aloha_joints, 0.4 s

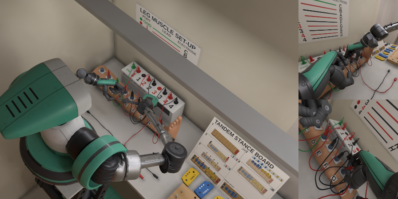R joints 67 28 -95 95 32 -47 58, 485 25 955, 7 4 -100, 87 49 8, 1, tips 17 34 107, 19 55 110, 7 45 63, -11 43 56, -22 42 51. L joints -13 22 5 118 75 -63 -10, 379 133 1028, -6 -69 -72, -91 33 -25, 12, tips 17 -28 107, 17 -66 107, 7 -44 74, -10 -40 66, -22 -39 59. Torso joints 419. Base. Camera -263 -632 2420, 44 38 -81, 71 -70 6
[-0.219, 0.392, 0.092, 2.056, 1.305, -1.103, -0.182, 0.12, 0.017, -0.028, 0.107, 0.017, -0.066, 0.107, 0.007, -0.044, 0.074, -0.010, -0.040, 0.066, -0.022, -0.039, 0.059, 1.161, 0.495, -1.664, 1.651, 0.556, -0.829, 1.015, 0.01, 0.017, 0.034, 0.107, 0.019, 0.055, 0.110, 0.007, 0.045, 0.063, -0.011, 0.043, 0.056, -0.022, 0.042, 0.051, 0.419, 0.000, 0.000, 0.000]

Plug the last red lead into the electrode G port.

[-0.215, 0.392, 0.091, 2.052, 1.305, -1.105, -0.180, 0.13, 0.017, -0.028, 0.107, 0.017, -0.067, 0.107, 0.007, -0.044, 0.074, -0.010, -0.040, 0.066, -0.021, -0.039, 0.059, 1.156, 0.491, -1.666, 1.640, 0.560, -0.829, 1.010, 0.00, 0.021, 0.060, 0.089, 0.025, 0.030, 0.089, 0.007, 0.045, 0.063, -0.011, 0.043, 0.056, -0.022, 0.042, 0.051, 0.418, 0.000, 0.000, 0.001]
